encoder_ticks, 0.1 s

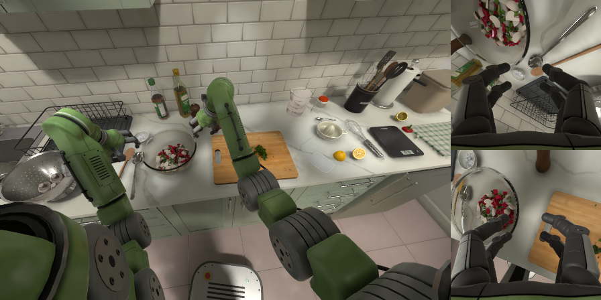R joints -29 48 4 74 58 -130 140, 620 160 1101, 23 35 -91, 53 -83 -18, 53, tips 18 -35 146, 18 34 146, -18 34 146, -18 -34 146. L joints 38 -13 68 80 136 145 55, 481 436 1105, 45 6 -89, -72 61 -32, 53, tips 18 34 147, 18 -34 146, -18 -34 146, -18 34 146. Torso joints 780. Camera 110 11 1621, 62 6 -78, 11 -99 0
1716,2598,2089,2893,2712,569,3646,53,18,-35,146,18,34,146,-18,34,146,-18,-34,146,2477,1904,2825,2962,3597,3698,2679,53,18,34,147,18,-34,146,-18,-34,146,-18,34,146,780

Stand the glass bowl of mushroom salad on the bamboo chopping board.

1693,2634,2065,2839,2664,644,3621,53,18,-35,146,18,34,147,-18,34,147,-18,-35,147,2452,1891,2817,2967,3620,3663,2594,53,18,34,146,18,-34,146,-18,-34,146,-18,34,146,780
